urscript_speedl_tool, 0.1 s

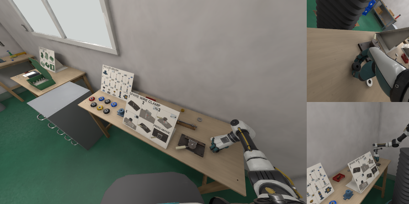R 438 748 269, 0 100 0, -99 0 -16, 27, tips 15 24 124, 24 66 125, 6 65 125, -10 40 64, -21 39 58. Base. Camera 765, 0 71 71, 100 0 0

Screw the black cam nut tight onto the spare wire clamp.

speedl(in_tool([0.000, 0.000, 0.000, 0.00, 0.00, 0.00]), a=5)
rq_move(225)
set_thumb([0.000, 0.000, 0.000])
set_index([0.000, -0.010, 0.002])
set_middle([0.000, 0.000, 0.000])
set_ring([0.006, 0.000, -0.014])
set_little([0.002, 0.005, -0.012])
set_base([0.000, 0.000, 0.00])
